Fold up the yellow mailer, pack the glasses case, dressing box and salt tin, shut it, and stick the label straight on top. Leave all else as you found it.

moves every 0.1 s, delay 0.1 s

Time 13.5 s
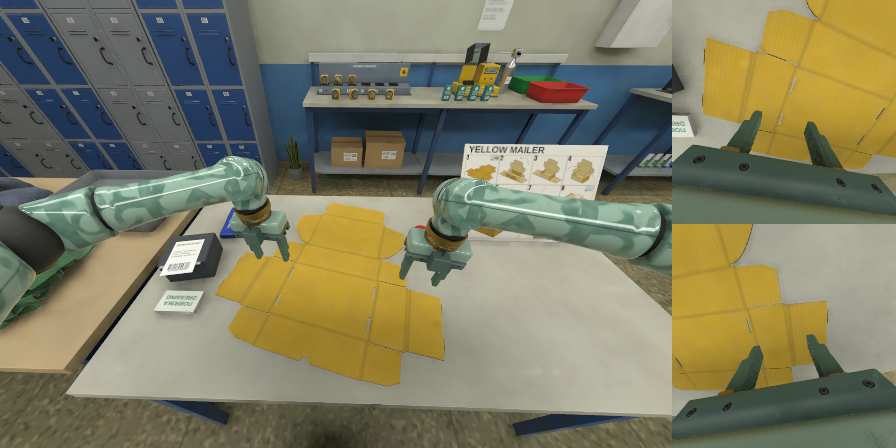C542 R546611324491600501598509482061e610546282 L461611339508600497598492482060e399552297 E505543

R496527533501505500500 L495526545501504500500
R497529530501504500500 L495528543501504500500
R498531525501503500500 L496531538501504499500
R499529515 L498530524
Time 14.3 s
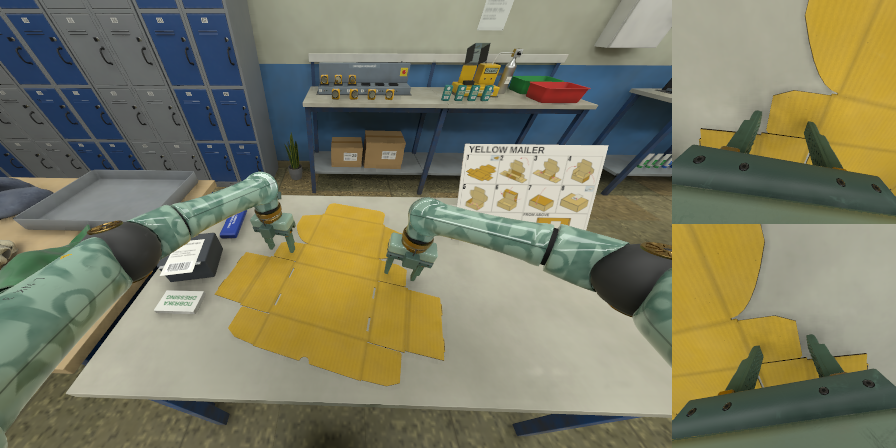C542 R544633341492600502596508475061e596559288 L458634364509600497596491474060e420565303 E505543

hold
R499502500500500500497
L500503499500500500500
hold
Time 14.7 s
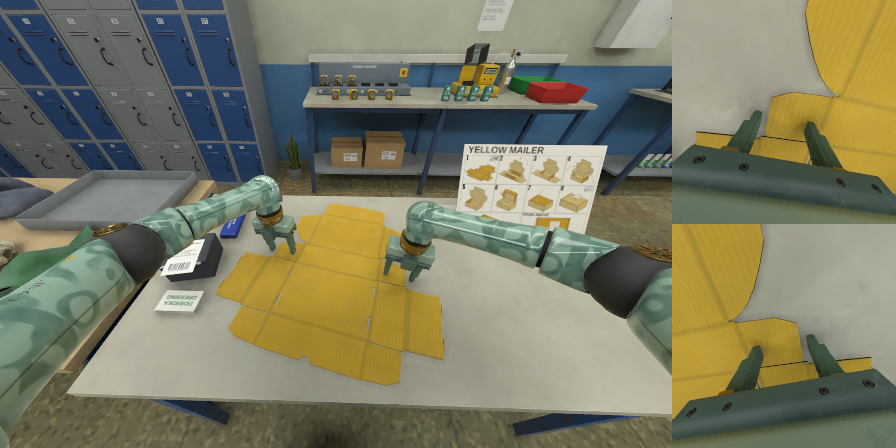C542 R544635342492600502596508475061e595560289 L458635365508600497596491474060e421565303 E505543

hold
R496502501 L504503499
R493503501 L507503498
R491503502500500502500 L509503497
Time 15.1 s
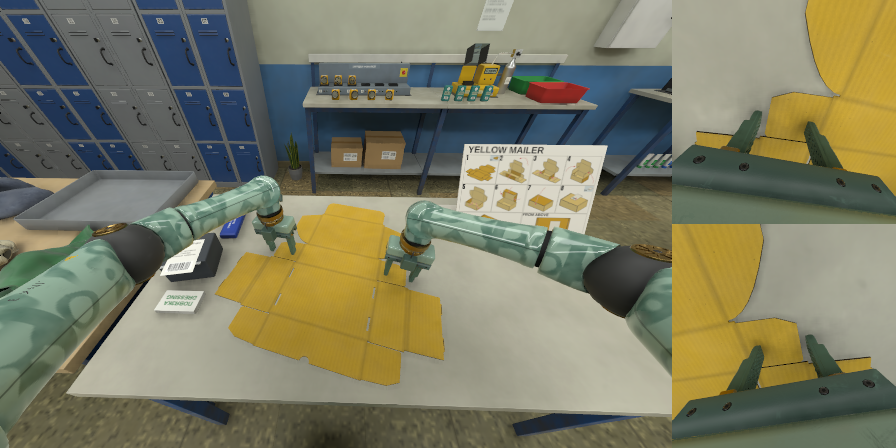C542 R544635342493600502597507475059e594560289 L458635365507600498596493474061e421565303 E505543

R491503502 L509503497
hold
L505502499
R495500501 L505500499
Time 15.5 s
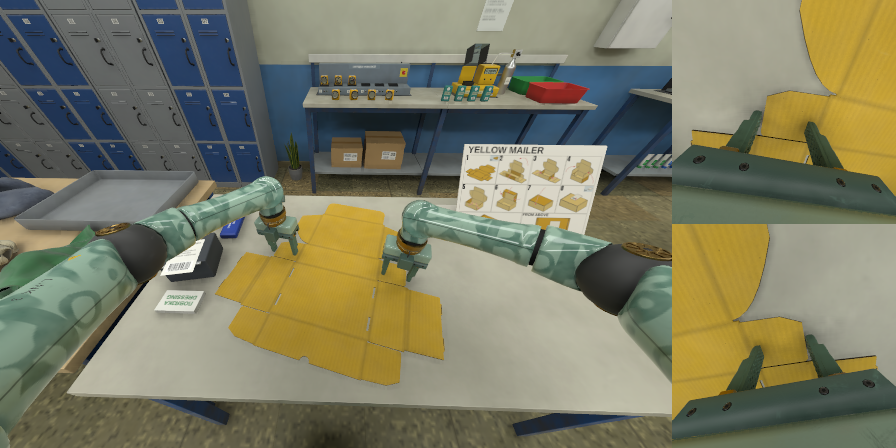C542 R542635342494600502596506474060e593560290 L460635364506600498596493474061e422565303 E505543

R495497501 L505498499
L504497499
hold
R497498499
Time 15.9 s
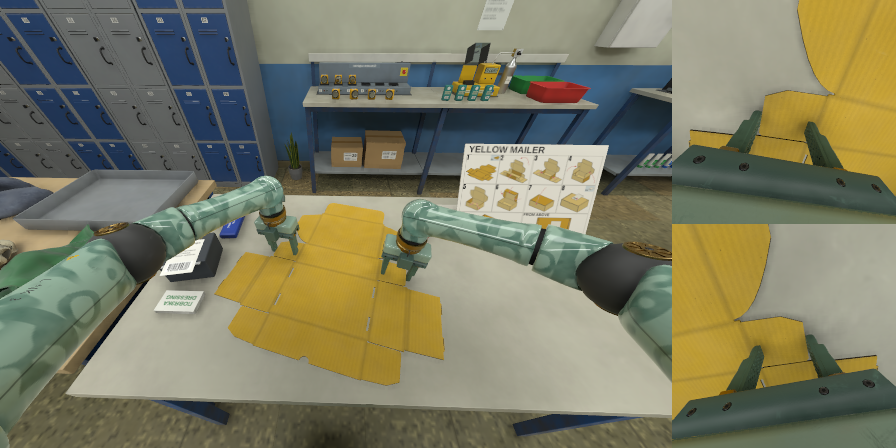C542 R542635342493600502596507475059e593560289 L460635364507600498596493475061e421565303 E505543

hold
hold
R502498501500498501500 L507499494500498499500
R508498504500495501500 L511499489500495499500
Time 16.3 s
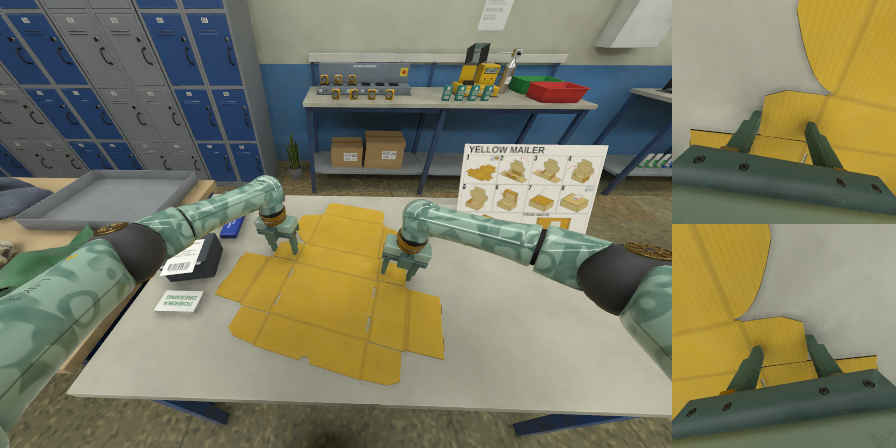C542 R542634342493600502596508475059e593560289 L460635364507600498596492475061e421565303 E505543

R514498507500492502500 L516499482500492498500
R518499508500490502500 L519498478500490498500
R516499507500490501500 L519498480499491499500
R510497506501493501500 L515497484499493498500
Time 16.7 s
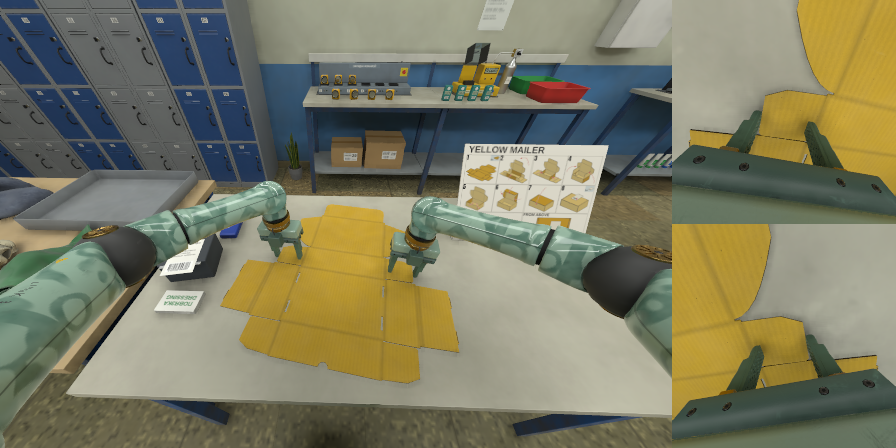C542 R548634345492600500599508485059e595561288 L465635358507600499599493485061e417566302 E505543

R503492503501496504500 L511492491499496495500
R497485501501499507500 L508485495499499493500
R491478500501500509500 L510478497499500491500
R487474500501500511500 L514475498499500489500
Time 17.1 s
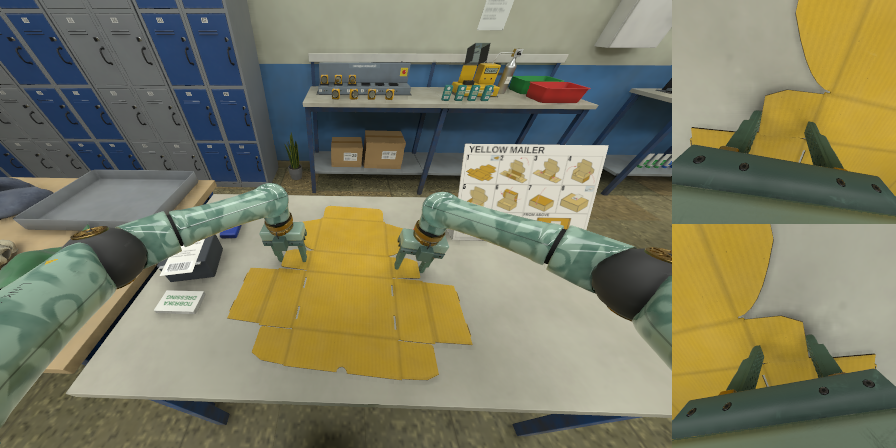C542 R552632347489599501599511491060e597560287 L468632354511599499599489492061e414565301 E505543

R480474501501499512500 L520474497498500487500
R474475502501499513500 L526474496498501486500
R468479502501500514500 L532479496498501486500
R464486503501500515500 L536486496498500485500
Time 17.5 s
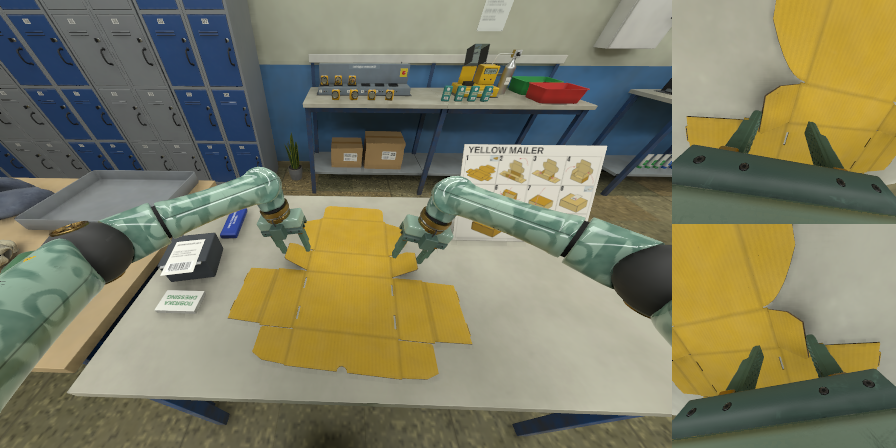C542 R547620348475597502597525492060e600557287 L473621354525597498596475492061e412562301 E505543

R461494503501499516500 L539494496498500485500
R462504502501499514496 L539504496498500486495
R465515502500500510500 L536515496498500489500
R470523502499500506490 L529523497499500494491
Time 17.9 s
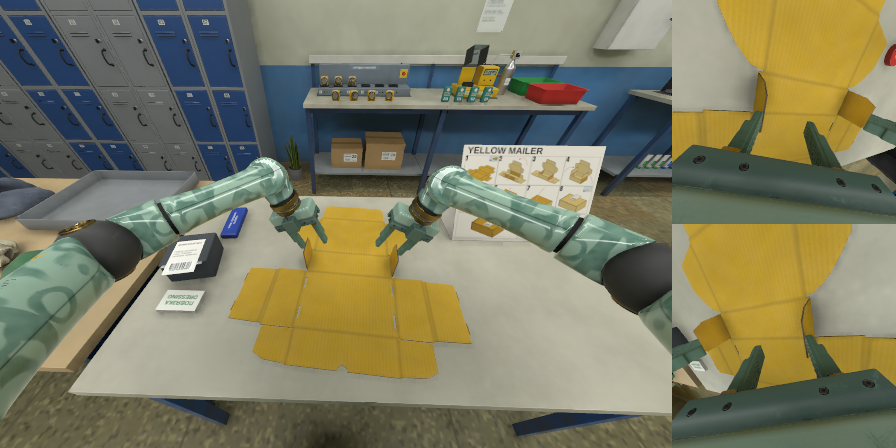C542 R533613350459591504591542493054e598558289 L487614353542591497591458492054e415563303 E505543

R477524502 L522523498500500497500
R487523500501500500490 L513522497501500500490
R496527498500500497500 L505527498501500502500
R502526499500500496500 L498526501501500504500
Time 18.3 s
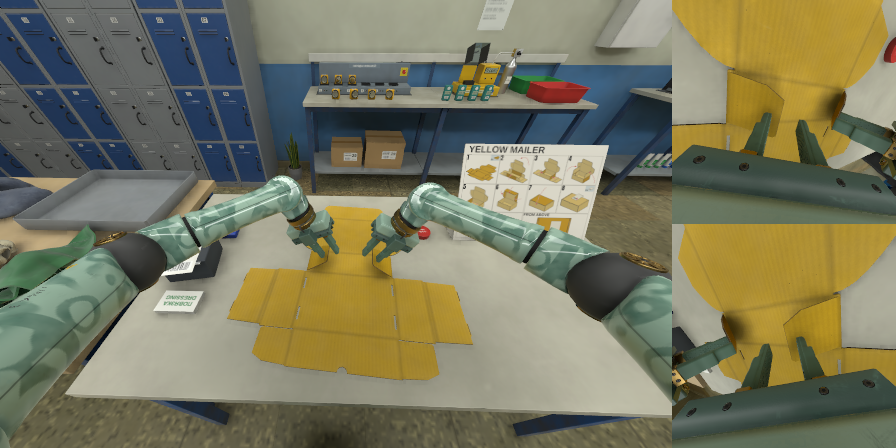C542 R523624349455589503589545492034e591565289 L496624351545589496589455492035e421569302 E505543

R504518500 L496518500500500503500
R503504500 L497504499500500502500
R508487499500500495500e505485503 L492487500500500505500
R516472499499500490506 L485472501501500509505
